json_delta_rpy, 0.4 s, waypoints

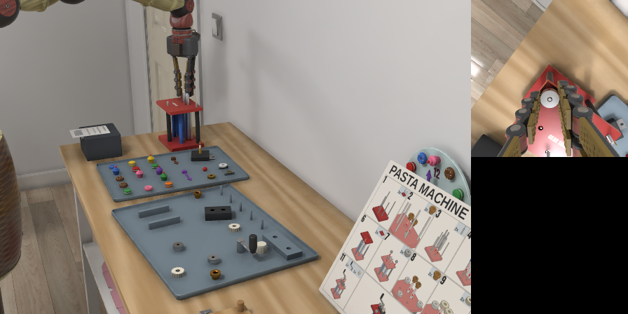R 840 210 161, -1 0 -100, 48 -88 0, 22. Base. Camera -209 -1566 745, 54 76 -37, 81 -58 -1

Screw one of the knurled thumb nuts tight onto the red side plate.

{"arm": {"position": {"x": 0.6, "y": -0.2, "z": 1.8}, "rotation": {"roll": -0.2, "pitch": -0.4, "yaw": 0.0}, "grip": 0.28}, "base": {"forward": 0.1, "left": 0.0, "turn_left": 0.0}}
